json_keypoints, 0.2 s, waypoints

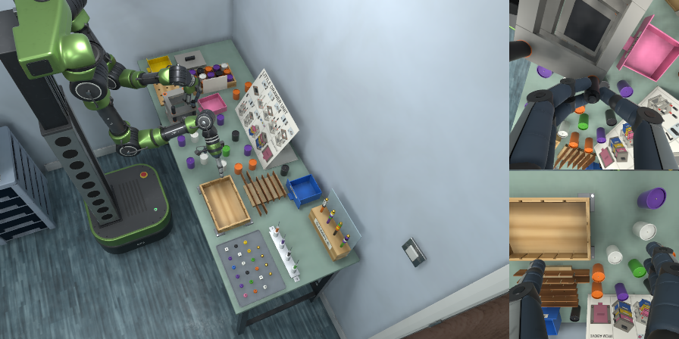R 457 -384 179, 0 0 -100, -9 100 0, 126, tips 0 -75 146, 12 74 147, -12 74 147. L 484 -26 198, 1 -1 -100, 91 42 1, 8, tips 0 13 144, 12 -12 145, -12 -12 145. Base. Camera 139 -1304 1669, 27 46 -84, 91 -40 7
{"right": {"points": [456.4, -385.0, 299.4, 462.8, -457.2, 179.0, 450.2, -311.7, 179.7], "thumb": [0.0, -74.9, 145.6], "index": [11.5, 73.7, 146.7], "middle": [-11.5, 73.7, 146.7]}, "left": {"points": [482.3, -25.7, 317.9, 496.6, -20.4, 198.1, 471.2, -32.2, 197.8], "thumb": [0.0, 13.0, 143.6], "index": [11.5, -12.2, 144.8], "middle": [-11.5, -12.0, 145.0]}, "base": [0.0, 0.0, 0.000]}

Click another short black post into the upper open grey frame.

{"right": {"points": [458.9, -385.3, 298.9, 464.2, -457.3, 178.4, 452.3, -311.7, 179.4], "index": [11.5, 73.6, 146.8], "middle": [-11.5, 73.6, 146.8]}, "left": {"points": [483.0, -26.1, 304.5, 492.6, -21.8, 184.5, 474.4, -30.3, 184.4], "thumb": [0.0, -5.9, 134.9], "index": [11.5, 3.5, 138.8], "middle": [-11.5, 2.5, 139.6]}, "base": [0.4, 0.4, -0.001]}
